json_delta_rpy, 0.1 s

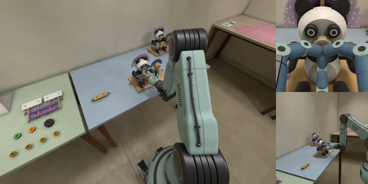R 538 -193 142, 100 1 2, 1 -87 -50, 0, tips 0 -8 133, 7 4 133, -6 4 133. Base. Head -31 52. Camera 36 171 675, 53 -32 -79, -51 -86 0

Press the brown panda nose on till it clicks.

{"arm": {"position": {"x": 3.9, "y": 0.5, "z": 0.2}, "thumb": {"thumb_x": 0.0, "thumb_y": 4.4, "thumb_z": -2.9}, "index": {"index_x": -6.4, "index_y": -3.4, "index_z": -5.2}, "middle": {"middle_x": 5.8, "middle_y": -3.1, "middle_z": -5.3}}}
